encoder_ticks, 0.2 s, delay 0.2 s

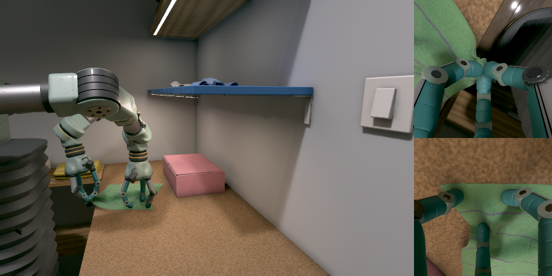R joints 98 7 -121 86 -99 71 101, 502 -4 15, 0 1 -100, -69 72 1, 49, tips 0 -34 147, 27 16 147, -28 16 147. L joints 94 21 -117 139 -146 82 -18, 333 46 30, 19 -16 -97, -50 -86 4, 1, tips 0 9 143, 7 -3 143, -8 -3 143. Torso joints 306. Base. Camera 461 -870 385, 30 94 -17, 95 -31 1
3159,2127,672,3031,922,2856,3196,49,0,-34,147,27,16,147,-28,16,147,3113,2286,721,3631,383,2984,1843,1,0,9,143,7,-3,143,-8,-3,143,306,0,0,2048

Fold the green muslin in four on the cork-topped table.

3154,2129,672,3030,921,2852,3196,15,0,-19,142,11,6,140,-11,6,140,3114,2286,721,3632,383,2985,1843,9,0,-5,134,-13,8,127,14,8,127,306,0,0,2048
